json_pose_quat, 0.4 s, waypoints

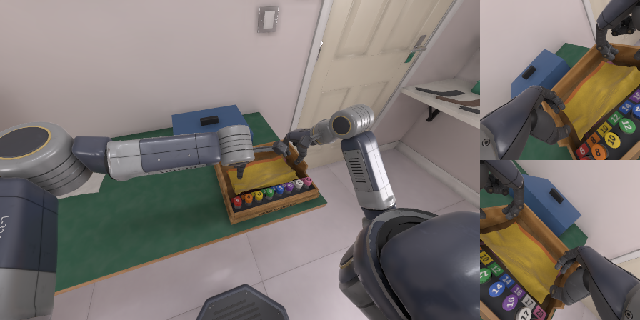R 458 -330 122, 0 0 -100, 98 22 0, 32, tips 15 23 124, 24 70 125, 6 70 125, -10 40 66, -21 39 59. L 458 -136 123, 0 -1 -100, -98 22 0, 32, tips 15 -23 125, 24 -70 125, 6 -70 125, -10 -40 66, -22 -39 59. Base. Camera 110 -27 553, 66 -21 -72, -31 -95 0
{"right": {"position": [0.458, -0.330, 0.122], "rotation": [0.000, -0.625, -0.781, -0.001], "gripper": 0.032, "thumb": [0.015, 0.023, 0.124], "index": [0.024, 0.070, 0.125], "middle": [0.006, 0.070, 0.125], "ring": [-0.010, 0.040, 0.066], "little": [-0.021, 0.039, 0.059]}, "left": {"position": [0.458, -0.136, 0.123], "rotation": [0.001, 0.626, -0.780, 0.003], "gripper": 0.032, "thumb": [0.015, -0.023, 0.125], "index": [0.024, -0.070, 0.125], "middle": [0.006, -0.070, 0.125], "ring": [-0.010, -0.040, 0.066], "little": [-0.022, -0.039, 0.059]}, "base": [0.000, 0.000, 0.000]}

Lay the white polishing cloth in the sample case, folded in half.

{"right": {"position": [0.458, -0.328, 0.134], "rotation": [0.001, -0.625, -0.781, -0.001], "thumb": [0.014, 0.024, 0.124], "index": [0.024, 0.069, 0.125], "little": [-0.021, 0.039, 0.058]}, "left": {"position": [0.460, -0.134, 0.135], "rotation": [0.001, 0.632, -0.775, 0.003], "gripper": 0.031, "index": [0.023, -0.071, 0.125], "little": [-0.021, -0.039, 0.058]}, "base": [0.000, -0.001, 0.000]}
